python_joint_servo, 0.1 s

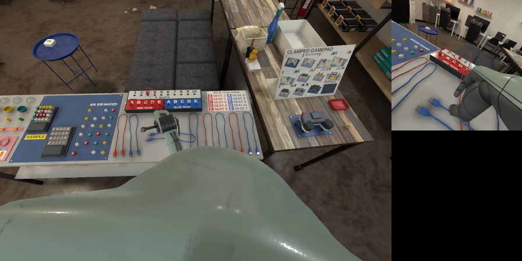R joints -34 -1 113 5 -73 15, 467 318 69, -10 22 -97, 92 40 0, 11, tips 19 35 149, 21 77 150, 8 52 90, -13 48 79. Torso joints 616. Base. Camera 93 15 846, 45 10 -88, 23 -97 0
arm.servo_j([-0.585, -0.010, 1.970, 0.086, -1.282, 0.264])
arm.gripper.move(0.011)
arm.move_thumb(0.019, 0.035, 0.149)
arm.move_index(0.021, 0.077, 0.150)
arm.move_middle(0.008, 0.052, 0.090)
arm.move_ring(-0.013, 0.048, 0.079)
torso.move(0.616)
base.move(0.000, 0.000, 0.000)

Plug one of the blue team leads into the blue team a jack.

arm.servo_j([-0.576, -0.013, 1.958, 0.124, -1.266, 0.257])
arm.move_index(0.021, 0.078, 0.150)
arm.move_middle(0.007, 0.052, 0.090)
